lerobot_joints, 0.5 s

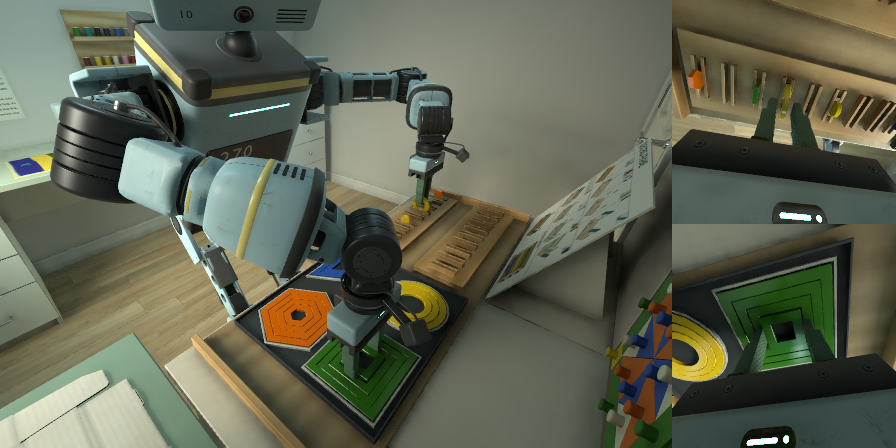R joints 126 24 -119 69 -74 68 40, 621 -202 832, 0 0 -100, 0 -100 0, 49. L joints 119 59 -99 114 87 -83 55, 462 292 870, 0 0 -100, 0 -100 0, 20. Torso joints 389. Base. Camera 790 -460 1253, -56 65 -51, 76 65 -1
{"right_j1.pos": 125.7, "right_j2.pos": 24.4, "right_j3.pos": -119.2, "right_j4.pos": 69.3, "right_j5.pos": -73.7, "right_j6.pos": 68.3, "right_j7.pos": 40.0, "right_grip.pos": 45, "left_j1.pos": 119.2, "left_j2.pos": 59.5, "left_j3.pos": -98.6, "left_j4.pos": 114.4, "left_j5.pos": 87.0, "left_j6.pos": -82.7, "left_j7.pos": 55.0, "left_grip.pos": 18, "t1.pos": 388.6, "forward.pos": 0.0, "left.pos": 0.0, "turn_left.pos": 0.0}

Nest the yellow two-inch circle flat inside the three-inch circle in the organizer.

{"right_j1.pos": 125.5, "right_j2.pos": 24.3, "right_j3.pos": -119.2, "right_j4.pos": 69.1, "right_j5.pos": -73.7, "right_j6.pos": 68.3, "right_j7.pos": 39.9, "right_grip.pos": 39, "left_j1.pos": 119.2, "left_j2.pos": 59.5, "left_j3.pos": -98.6, "left_j4.pos": 114.4, "left_j5.pos": 87.0, "left_j6.pos": -82.7, "left_j7.pos": 55.0, "left_grip.pos": 0, "t1.pos": 388.6, "forward.pos": 0.0, "left.pos": 0.0, "turn_left.pos": 0.0}
